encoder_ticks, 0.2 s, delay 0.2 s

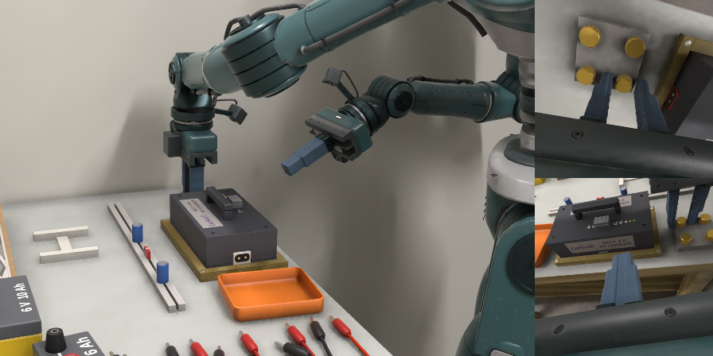R joints -1 25 -47 118 13 -35 3, 362 29 99, 56 68 -47, 78 -63 1, 0. L joints 59 10 -79 59 -119 78 94, 523 55 29, 1 -1 -100, -70 71 -1, 26. Torso joints 508. Base. Camera -40 1138 451, 35 -89 -30, -93 -38 3
2037,2335,1510,3386,2198,1644,2077,0,2717,2165,1147,2722,695,2931,3113,26,508,0,0,2048

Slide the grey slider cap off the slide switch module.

2021,2306,1513,3373,2163,1655,2079,40,2728,2176,1148,2745,703,2947,3099,26,508,0,0,2048
